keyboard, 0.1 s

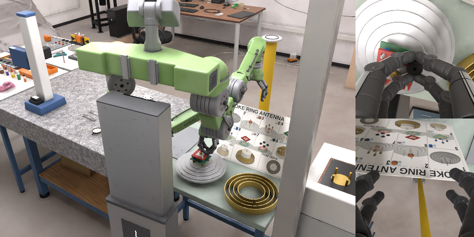R 354 795 1579, 0 100 0, -88 0 47, 100, tips 18 -58 146, 18 58 147, -18 58 147, -18 -58 147. L 128 1014 1421, 0 100 0, 95 0 -31, 0, tips 18 7 146, 18 -5 146, -18 -7 146, -18 5 146. Base. Camera 1139, -1 50 86, 100 2 0

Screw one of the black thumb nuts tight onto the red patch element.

L> q13 z10
